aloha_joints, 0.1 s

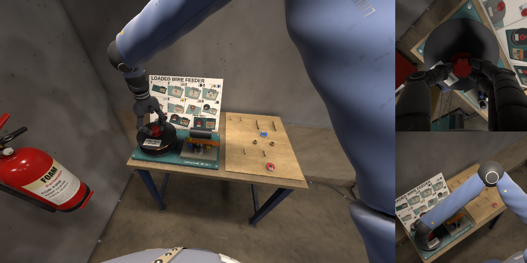R joints 125 -14 -119 96 -52 30 -120, 612 297 119, 1 -5 -100, 77 -64 4, 32, tips 0 -27 176, 15 28 178, -15 26 178. Torso joints 605. Camera 136 13 613, 70 10 -71, 15 -99 0
[2.174, -0.245, -2.072, 1.672, -0.912, 0.520, -2.087, 0.21, 0.000, -0.027, 0.176, 0.015, 0.028, 0.178, -0.015, 0.026, 0.178, 0.605]

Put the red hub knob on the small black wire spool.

[2.169, -0.249, -2.075, 1.669, -0.910, 0.517, -2.088, 0.11, 0.000, -0.012, 0.171, 0.015, 0.015, 0.175, -0.015, 0.016, 0.175, 0.605]
